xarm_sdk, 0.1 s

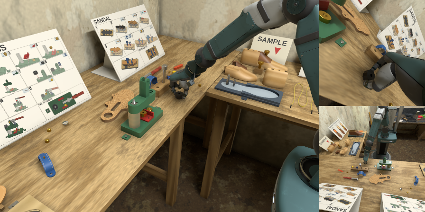R 592 -225 20, -3 -19 -98, 99 -16 0, 17, tips 15 25 124, 15 69 125, 7 44 70. Base. Camera 217 602 554, 41 -73 -55, -86 -51 3
arm.set_servo_cartesian([592.0, -225.2, 19.8, -179.8, 11.0, 81.0])
arm.set_gripper_position(148)
arm.move_thumb(15.2, 24.8, 124.0)
arm.move_index(14.8, 69.0, 125.2)
arm.move_middle(6.7, 44.0, 70.2)
base.move(0.0, 0.0, 0.0)

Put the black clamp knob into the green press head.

arm.set_servo_cartesian([592.1, -225.2, 20.8, -179.8, 10.9, 81.0])
arm.set_gripper_position(17)
arm.move_thumb(16.3, 44.2, 118.3)
arm.move_index(17.6, 50.0, 119.4)
arm.move_middle(6.7, 44.0, 67.2)
